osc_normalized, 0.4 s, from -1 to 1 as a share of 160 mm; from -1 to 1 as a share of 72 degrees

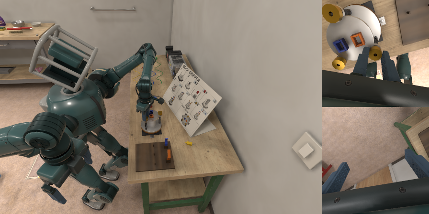R 318 -361 332, 0 0 -100, 0 100 0, 110. L 346 120 140, -1 0 -100, -14 -99 0, 25. Base. Camera 606 -522 820, -20 73 -66, 96 29 3

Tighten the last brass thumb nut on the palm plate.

[0.000, 0.000, 0.000, 0.000, 0.000, 0.000, -1.00, 0.000, -0.005, -0.001, -0.004, -0.006, -0.712, 0.74, 0.000, 0.000, 0.000]
